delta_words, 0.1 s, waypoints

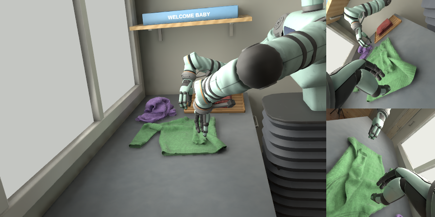R 71 415 1229, 0 100 0, -56 0 -83, 23, tips 13 22 105, 17 57 105, 4 57 105. L 104 420 944, 0 100 1, 21 1 -98, 23, tips 13 -22 104, 18 -57 105, 3 -57 105. Base. Camera 1290, -3 32 95, 100 9 0

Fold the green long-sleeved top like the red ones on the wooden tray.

R left 13 up 3 away 13 cw 7 open 1t500500500m500501500 L right 6 up 2 near 28 ccw 7t500500500i500499500m500499500 B500500500
